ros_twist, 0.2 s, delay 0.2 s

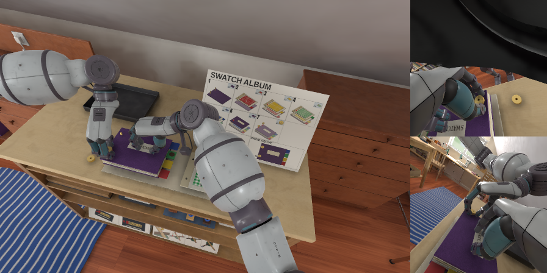R 693 3 99, -4 29 -96, -15 95 29, 26, tips 21 35 153, 30 81 155, 6 82 154. L 641 117 93, 0 0 -100, 90 43 0, 17, tips 22 -40 154, 34 -79 155, 9 -77 155. Base. Camera 369 -301 672, 61 19 -77, 37 -92 7

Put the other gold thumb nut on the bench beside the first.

right_twist: {linear: {x: 0.000, y: 0.000, z: 0.000}, angular: {x: 0.00, y: 0.00, z: 0.00}}
right_gripper: {position: 0.029}
right_thumb: {thumb_x: 0.000, thumb_y: 0.000, thumb_z: 0.000}
right_index: {index_x: 0.000, index_y: 0.000, index_z: 0.000}
right_middle: {middle_x: 0.000, middle_y: 0.000, middle_z: 0.000}
left_twist: {linear: {x: -0.001, y: -0.001, z: 0.015}, angular: {x: 0.00, y: -0.03, z: 1.34}}
left_gripper: {position: 0.000}
left_thumb: {thumb_x: 0.000, thumb_y: 0.000, thumb_z: 0.000}
left_index: {index_x: 0.000, index_y: 0.000, index_z: 0.000}
left_middle: {middle_x: 0.000, middle_y: 0.000, middle_z: 0.000}
cmd_vel: {linear: {x: 0.000, y: 0.000}, angular: {z: 0.00}}
